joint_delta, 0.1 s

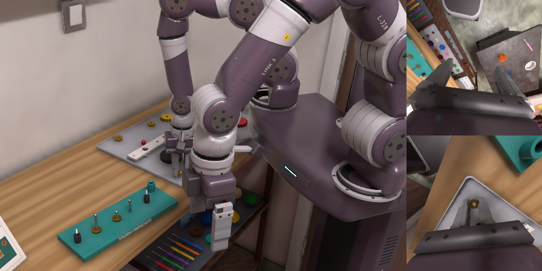R joints 28 33 42 115 0 -10 72, 268 -301 25, 0 0 -100, 98 -18 0, 23. L joints -4 7 25 113 0 36 4, 378 168 233, 0 0 -100, 0 100 0, 94. Torso joints 738. Base. Camera 623 717 743, -33 -81 -48, -93 36 5

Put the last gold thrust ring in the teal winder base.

R484458483529503529518477 L500500500500500500499500 B500500500
